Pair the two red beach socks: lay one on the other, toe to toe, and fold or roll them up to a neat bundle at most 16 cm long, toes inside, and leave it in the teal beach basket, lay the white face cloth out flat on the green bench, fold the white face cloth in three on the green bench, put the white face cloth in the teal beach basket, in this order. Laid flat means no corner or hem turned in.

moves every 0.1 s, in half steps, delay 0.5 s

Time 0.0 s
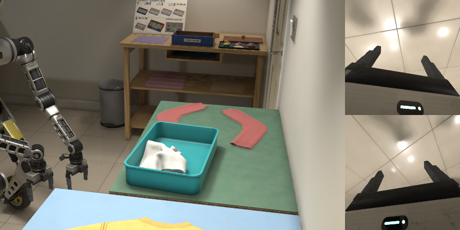C522 R355774673500600500552500585110e293685659 L383799738500600500552500585110e341693768

hold
R500496500 L500496500e500496500
R500484500e500484500 L500484500e500484500
R500468500e500468500 L500468502e500468500
R500456500e498460498 L500456502e496460504
R500448500e495458494 L500448500e491462513
R498454500e498460496 L500452500e495462509
R500458500e500460498 L500458500e498460502
R500462500e500460500 L500462498e500460498
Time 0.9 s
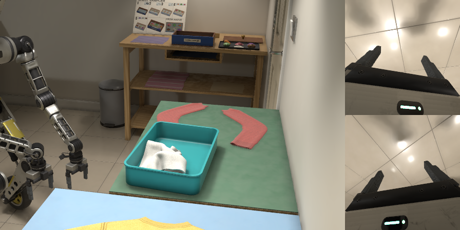C522 R355771673500600500552500585110e293684659 L383796737500600500552500585110e341692768

R500460500e500460500 L498462498e500460500
R500460500e500460500 L500460500e500460502
R500462500e500460502 L500460500e500460500
R500466500e502460504 L500466500e503458494
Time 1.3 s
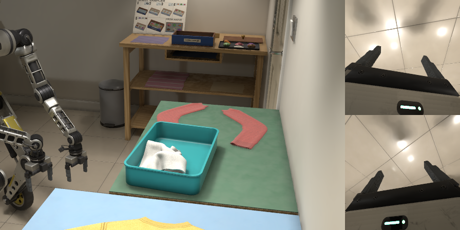C522 R355759673500600500552500585110e292672658 L383784738500600500552500585110e340681770

R500476500e505462508 L500476500e510456483
R500490500 Le509474487
hold
L500500500
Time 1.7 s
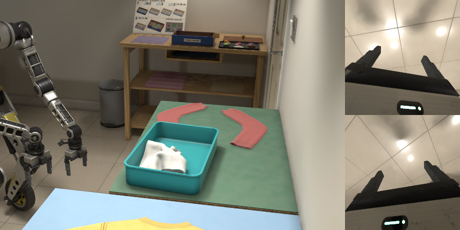C522 R355750673500600500552500585110e292664658 L383775738500600500552500585110e340672770

hold
hold
R502488498500496500500 L504486498500502500500
R506472495500492500500 L508468495500506500500
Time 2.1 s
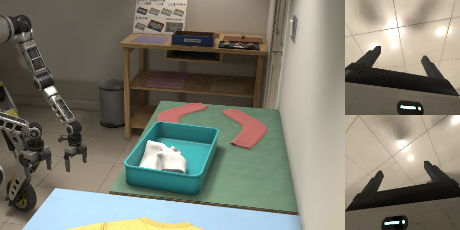C522 R355747673500600500552500585110e293658659 L383772738500600500552500585110e341666767

R509454493500488500500 L513446489500510500500
R513438489500482500500 L520426482500514500500
R519420486500476500500 L526404479500518500500
R520408484500474500500 L528388477500520500500
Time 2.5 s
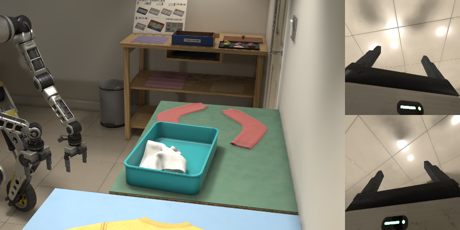C522 R355747673500600500552500585110e293659659 L383772737500600500552500585110e341666768

R520402482500472500500 L532382475500522500500
R520402482500470502500 L532382475500524502500
R522402484500472502500e523462466 L531380473500524502500
R522400484500472500500e525458467 L533378472500522500500
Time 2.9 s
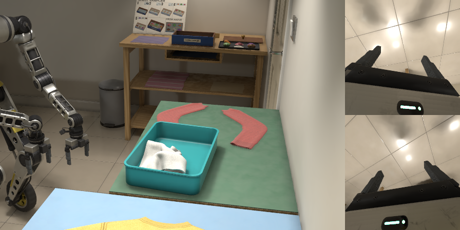C522 R358735671500600500542500591110e292657654 L387758734500600500560500580110e338668774

R520400484500470500500 L534378474500522500500
R520402484500472502500 L532380475500522502500
R520402482500472502500 L531380473502522502500
R520402484500472500500 L533380472502522500500
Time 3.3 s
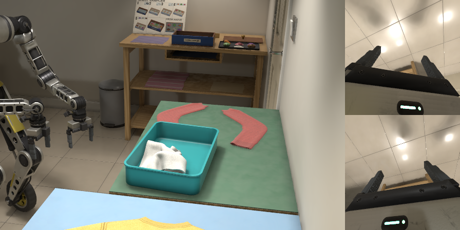C522 R362714667500600500521500598110e294652646 L393732729500600500573500569110e342667779

R522402484500472500500 L531380473500522500500
R522402484500470500500e531442485 L531380473500522500500e570444479
R520402484500470500500e530424477 L531380473500522500500e590416499
R520400482500472500500e527408473 L532380477500522502500e593394509
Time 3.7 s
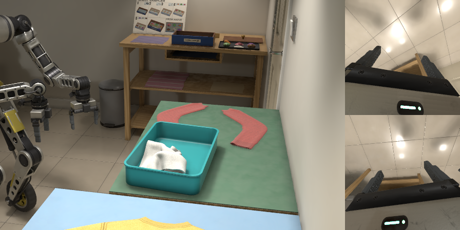C522 R368689663500600500496500600110e300640638 L401702723500600500584500554110e354660776

R522400482500472502500e526402479 L532380477500522502500e581386502
R522402484500472502500e523406488 L532382475500522500500e565384489
R520402484500472500500e518412496 L532382475500522500500e550386481
R518404484500472500500e514414501 L530384475498520500500e536390478
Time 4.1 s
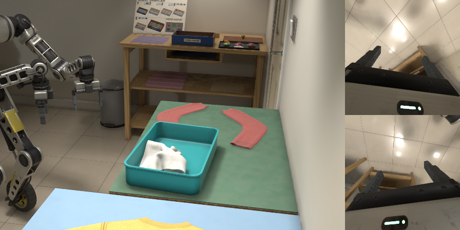C522 R372669660501600500476500597110e305631635 L407678717501600500592499540110e365652771

R519416486500476500500e513424507 L526396477498518500500e524396479
R517430488500480500500e509434511 L522414482500516500500e514406480
R511450491500486500500e505454510 L517440486500512500500e505432487
R505468493500492500500 L509462491498508500500e503456492
